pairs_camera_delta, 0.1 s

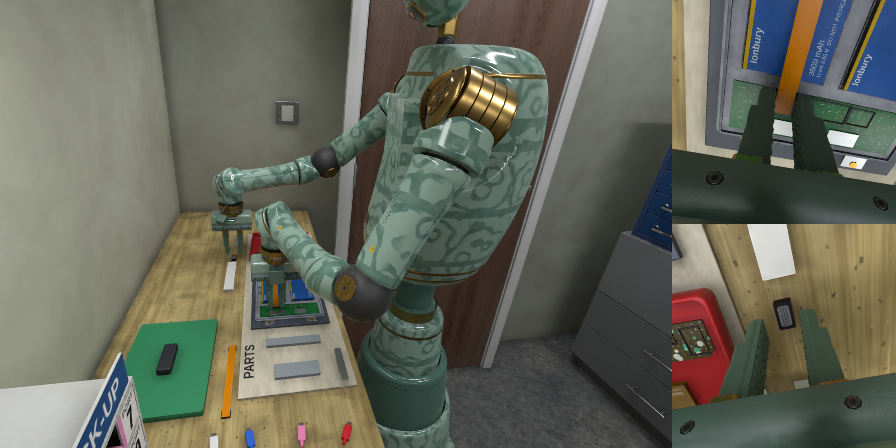R -310 77 1064, -6 92 40, -98 2 -21, 26. L -143 186 841, -6 91 40, 98 -2 20, 15. Base. Camera 549, 6 -91 -40

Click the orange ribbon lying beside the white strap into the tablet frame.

R: position x=+0 y=+0 z=+0 rotation rx=+0.1 ry=+0.1 rz=+0.0 | L: position x=+0 y=+1 z=+0 rotation rx=+0.0 ry=-0.1 rz=-0.1 grip=-1 | base forward=+0 left=+0 turn_left=+0.0
